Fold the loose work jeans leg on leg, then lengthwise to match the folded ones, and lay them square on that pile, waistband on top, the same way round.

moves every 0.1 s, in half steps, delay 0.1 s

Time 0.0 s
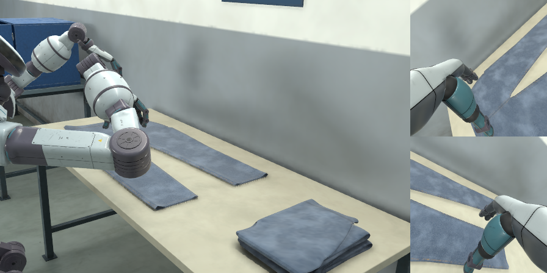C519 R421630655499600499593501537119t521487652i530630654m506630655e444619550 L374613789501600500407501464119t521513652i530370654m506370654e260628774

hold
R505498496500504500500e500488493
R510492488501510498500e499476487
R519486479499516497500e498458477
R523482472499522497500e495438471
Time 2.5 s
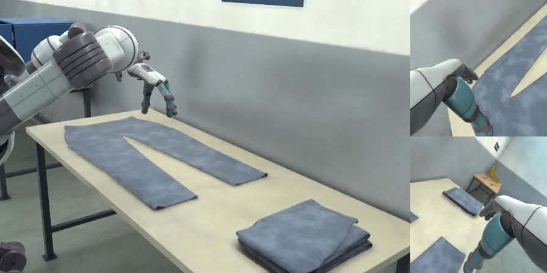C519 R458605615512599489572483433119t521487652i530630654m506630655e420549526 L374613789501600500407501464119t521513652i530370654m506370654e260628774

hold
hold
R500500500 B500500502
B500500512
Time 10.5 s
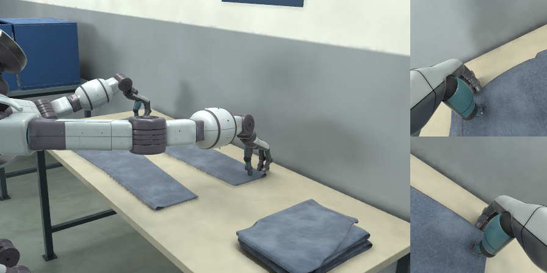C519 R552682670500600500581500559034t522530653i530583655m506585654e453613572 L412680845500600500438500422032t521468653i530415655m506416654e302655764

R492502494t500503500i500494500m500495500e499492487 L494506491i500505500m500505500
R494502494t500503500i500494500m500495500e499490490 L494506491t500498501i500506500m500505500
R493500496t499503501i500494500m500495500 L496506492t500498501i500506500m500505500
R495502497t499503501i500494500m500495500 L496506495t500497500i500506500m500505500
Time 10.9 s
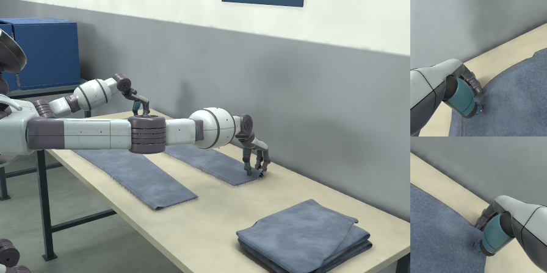C519 R551682669500600500581500559023t522534653i530576655m506579655e453611569 L411680843500600500438500422021t521463653i530421655m506421655e300656764

Rt500504500i500493499m500495500 Lt500497500i500506500m500505500
Rt500506500i500493500m500495500 Lt500496500i500506500m500506500
Rt500506500i500494500m500495500 Li500507499m500506499
Rt499505500i500494500m500495500 Lt501496500i500508499m500506499
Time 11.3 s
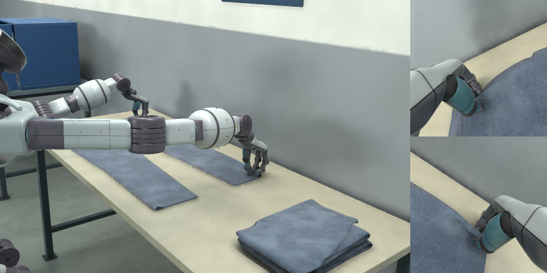C519 R550682668500600500581500559011t522539654i530569655m506572655e453611568 L410680842500600500438500422012t521459653i530427655m506428655e300656764

Rt499506500i500493499m500495500 Lt501495500i500507500m500505500
Rt499507500i500493499m500494500 Lt501495500i500506500m500504500
Rt500508499m500494499 Lt501494500i500507499m500505500
Rt500503499i500496499m500494500 Lt501499500m500505500
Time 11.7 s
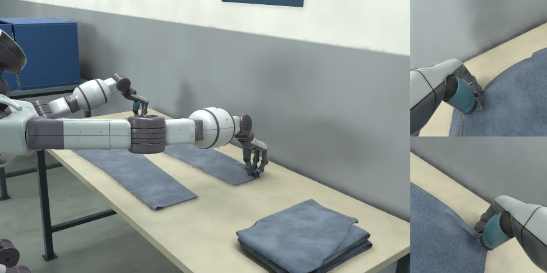C519 R550682668500600500581500559003t522542655i530565656m506566655e453611568 L410679842500600500438500422003t521457654i530435655m506433655e300656764

Rt500512496i499491497m500497498 Lm500506500
Rt502525492i499484494m500494496 Lt502484495i499510496m500504497
Rt503536486i498476489m501491494 Lt503471490i499518493m500507495
Rt504538484i498474488m501490494 Lt505462484i499523489m501510493
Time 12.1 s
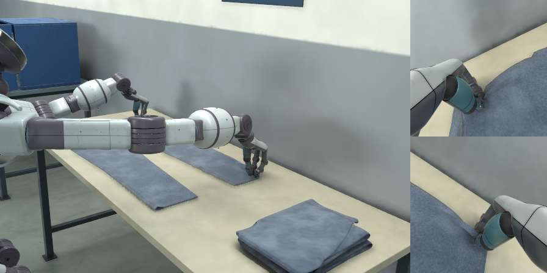C519 R550682668500600500581500559001t522543654i531564655m505564654e453611568 L410679842500600500438500422000t521457654i530437655m506437654e300656764

Rm501490495 Lm501510495
Li497523489
Lt505465485m501509495
hold
R498496499 L496500499503502499500i498524489
R493486496501500498500 L492492497
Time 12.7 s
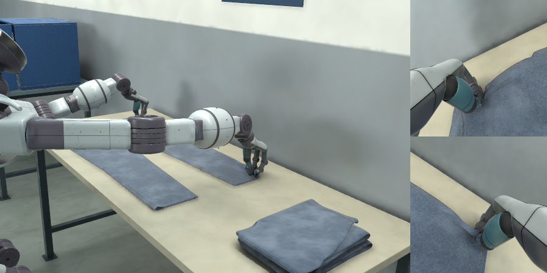C519 R550682668500600500581500559000t522544654i530565656m506564654e453611568 L410679842500600500437500422000t521454654i530437655m506438654e299656764

R487474491504500498500 L487480494501504498500
R484464487504500498500 L483470489502506497500
R484460485502500497500 L482464488504508498500
R482458488502500497500 L482464488504506498500
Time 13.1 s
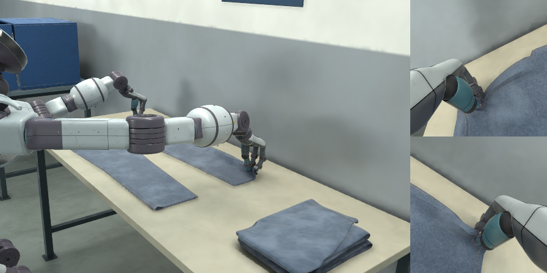C519 R548676667502600502581497559000t522544654i530565656m506564654e453609563 L408675841502600502435503424000t521455654i531438655m506438654e296657765

R483462486502500497500 L482462488502506497500
R484462487502498497500e493476467 L482464488502506497500
R484462485502500497500 L481462490502508497500
R483460486504500498500 L481464490502508497500
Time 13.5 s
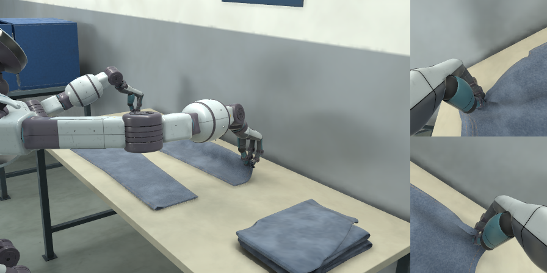C519 R544668664505600503580494559000t522544654i530565656m506564654e452605556 L404668838504600505432506427000t521455654i531438655m506438654e290656767

R486468486502500497500 L484470492502506497500
R489474491 L487474494503504499500
R494484494 L493484496
hold
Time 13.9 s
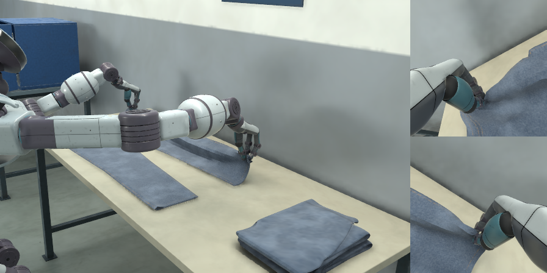C519 R541662662507600505580491559000t522544654i530565656m506564654e451602550 L401662836506600506429509430000t521455654i531438655m506438654e286656767

R501500498500500500500
hold
hold
hold
hold
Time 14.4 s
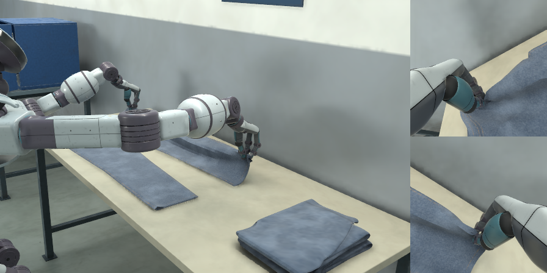C519 R541661662507600505580491559000t522544654i530565656m506564654e451601549 L401661836506600506429509430000t521455654i531438655m506438654e285655768

R500500500
R498500499 L497498501
R491494492501500498500 L493492496501502498500
R482488483504500498500 L485484490503504495500
R472482477506500494500 L477476485504506493500e460500507
R464480471506500492500e485492442 L471470483504508493500
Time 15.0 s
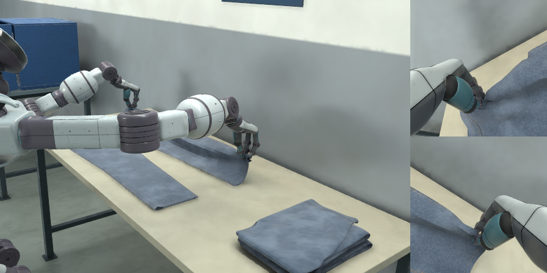C519 R540661661508599506580490559000t522544654i530565656m506564654e450601546 L400660835507599507428510431000t521455654i531438655m506438654e283656768

R460478469506500492500 L469468482506508494500
R460476469504500493500 L469468482507508493500
R460482469506500494500 L470468480506508492500
R462480470506498494500 L472470481504508493500
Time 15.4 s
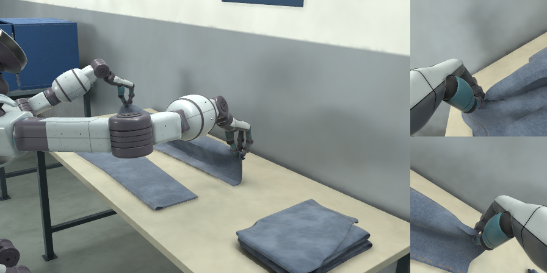C519 R532656655514599510580483558000t522544654i530565656m506564654e446601534 L395654832513599511425517436000t521455654i531438655m506438654e273655769

R462478467504498493500 L471468483504508493500
R463478469504500493500 L471470483504508493500
R467482474506500494500e480498458 L474474485504506493500
R474486481 L480478487503504495500
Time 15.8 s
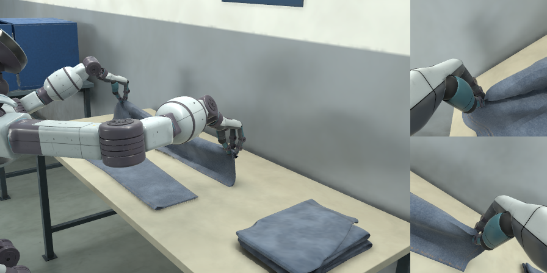C519 R525652649519597514578476558000t522544654i530565656m506564654e442602522 L389648828519597514423523441000t521454654i531438655m506438654e265655769

R486492488501500498500
L496494499500502500500
hold
hold
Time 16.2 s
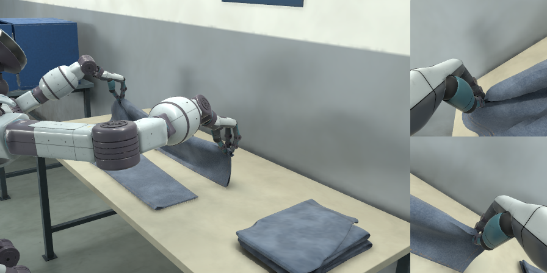C519 R521650647521596516578474557000t522544654i530565656m506564654e440602518 L387645826521597515422526442000t521454654i531438655m506438654e261655768

hold
hold
hold
hold
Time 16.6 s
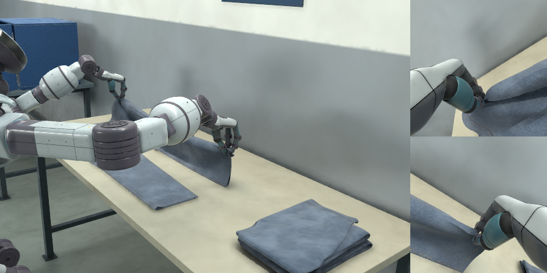C519 R521650647521597515578474557000t522544654i530565656m506564654e440602518 L387645826521597515422526443000t521454654i531438655m506438654e261655769

hold
hold
hold
hold
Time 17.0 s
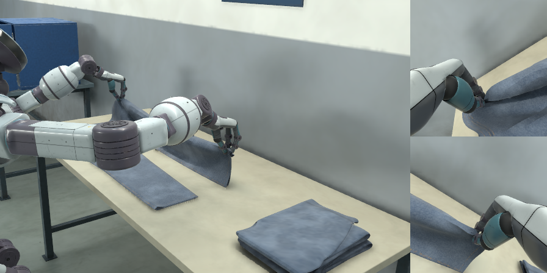C519 R521650647521597515578474557000t522544654i530565656m506564654e440602518 L387645826521597515422526443000t521454654i531438655m506438654e261655769

hold
hold
hold
hold
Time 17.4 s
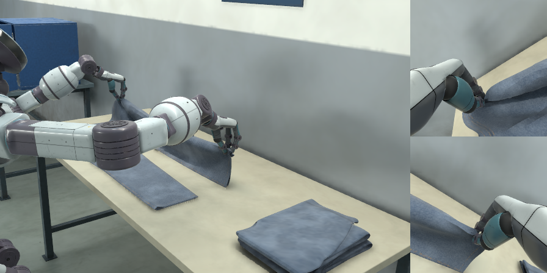C519 R521650647521597515578474557000t522544654i530565656m506564654e440602518 L387645826521597515422526443000t521454654i531438655m506438654e261655769

hold
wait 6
R498488496501500498500 L492494497503500499500
R494476494502500497500 L486490493504502498500
R489462488503500495500 L480484487504502493500
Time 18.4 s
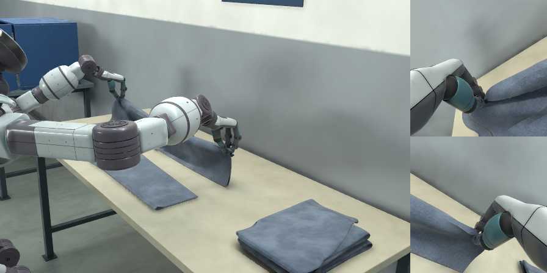C519 R521650647521596516578474557000t522544654i530565656m506564654e440602518 L386645826521597515422526443000t521454654i531438655m506438654e260655768

R486454486503500495500 L475482483504504493500
R481452485503500495500 L471482483504504493500t504465485
R479456484504500493500 L469484482504504493500
R479462481504500493500 L469488482504504493500
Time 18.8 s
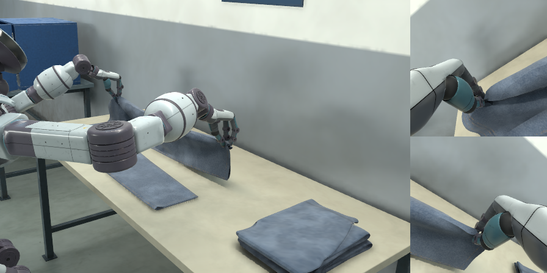C519 R518641645525595518577470557000t522544654i530565656m506564654e438601514 L382642823526595518422531445000t521454654i531438655m506438654e253655768

R475464479504500493500 L470490480504504493500
R472466477504500493500 L470490480504502493500
R469470475506500494500 L470492480504502493500
R465474472506500494500e475502465 L469492482504504493500
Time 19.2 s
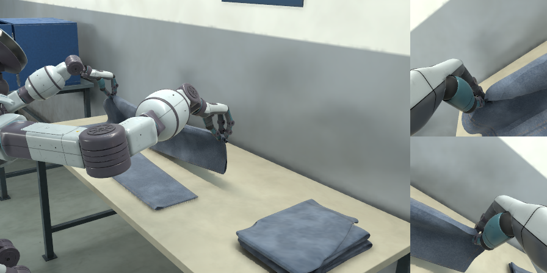C519 R513634641529593521575464555000t522544654i530565656m506564654e434602508 L376640819531593520423537448000t521454654i531437655m506438654e243655766

R464476471504500493500 L470494480503504495500
R468480476503500495500 L472494484503502495500
R474488481502500497500 L479496488502502497500
R487494487501500498500 L490498493
